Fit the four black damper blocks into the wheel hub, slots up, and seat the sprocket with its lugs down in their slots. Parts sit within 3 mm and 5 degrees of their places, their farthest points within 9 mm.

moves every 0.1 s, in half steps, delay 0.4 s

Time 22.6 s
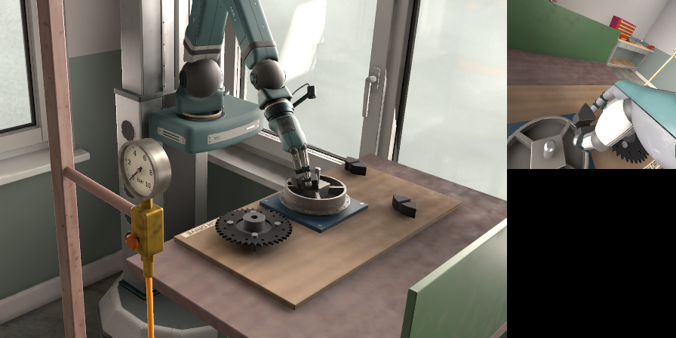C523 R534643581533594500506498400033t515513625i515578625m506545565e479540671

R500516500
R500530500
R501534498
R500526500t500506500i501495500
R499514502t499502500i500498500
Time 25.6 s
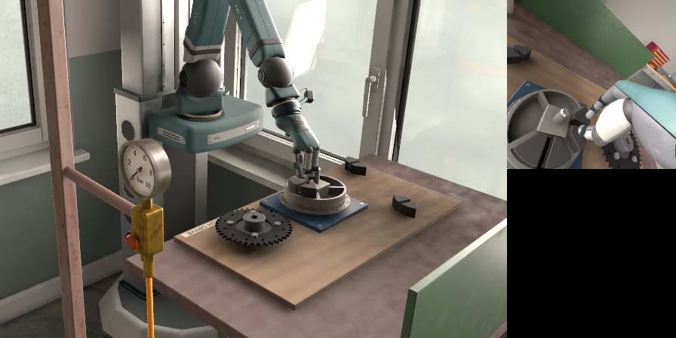C523 R534646587504600502545500411007t516530623i516561624m506544571e481540671

R500534500i500503501
R498536499
R497530501i499504501
hold
Ri499505501
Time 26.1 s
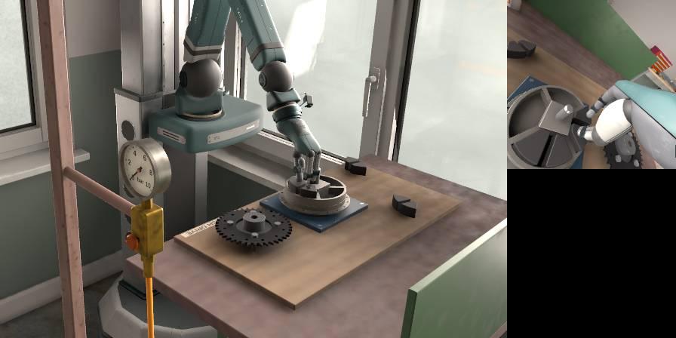C523 R534649587502600500548499412011t515528624i515564625m507543574e482541669

Rt500499501
R498518499t500492501i500512501
R500490500t500478501i500526500
R506458501502498501500t500461498i500543497
R530428503504494502500t501468498i501533497
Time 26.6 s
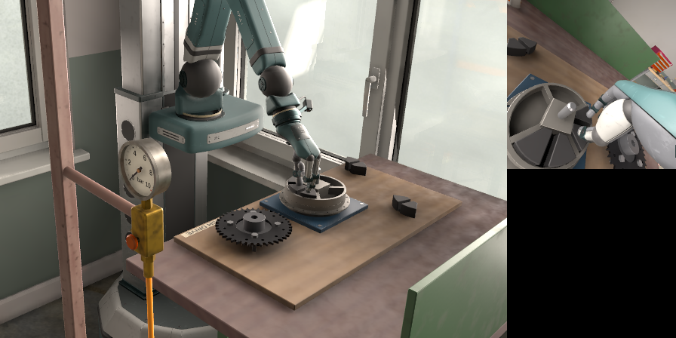C523 R534651587502600500548499412011t515528624i515564625m507543574e483541667

R558424506508488507500t500486499i500511499
R589458507511482508500t500501500i500495501
R607496508512478511500i500492502
R615522510512478511500i500495501
R616532513512478511500
